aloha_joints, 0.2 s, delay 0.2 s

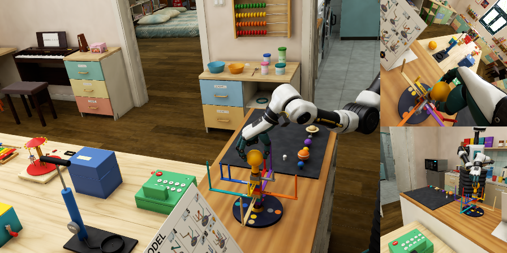R joints 48 -10 71 -27 -88 30, 645 -203 235, 1 1 -100, 85 -52 0, 48, tips 14 16 124, 24 79 125, 6 79 125, -10 41 58, -22 41 53. Torso joints 443. Base. Camera 1170 646 894, -31 -83 -46, -90 41 -13
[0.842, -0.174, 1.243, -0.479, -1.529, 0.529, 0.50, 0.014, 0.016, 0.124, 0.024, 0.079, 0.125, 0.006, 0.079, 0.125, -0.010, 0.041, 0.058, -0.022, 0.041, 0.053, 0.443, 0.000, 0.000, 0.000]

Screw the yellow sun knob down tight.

[1.057, -0.226, 0.745, -0.764, -1.715, 1.366, 0.34, 0.015, 0.024, 0.123, 0.024, 0.074, 0.125, 0.006, 0.071, 0.124, -0.010, 0.042, 0.058, -0.022, 0.041, 0.052, 0.442, 0.000, 0.000, 0.000]
